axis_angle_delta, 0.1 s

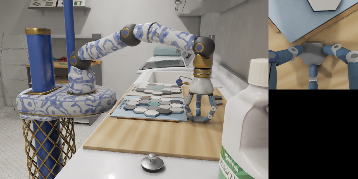R 631 -282 33, 0 0 -100, 88 47 0, 43, tips 0 -30 147, 26 15 147, -26 15 147. Base. Camera 522 -1098 328, -16 96 -24, 99 16 0

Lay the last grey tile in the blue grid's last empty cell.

position: 0.0 0.0 0.1; gripper: 3.0; thumb: 0.0 0.5 -0.2; index: -0.6 -0.4 -0.2; middle: 0.8 -0.4 -0.3
base: 0.0 0.0 0.0
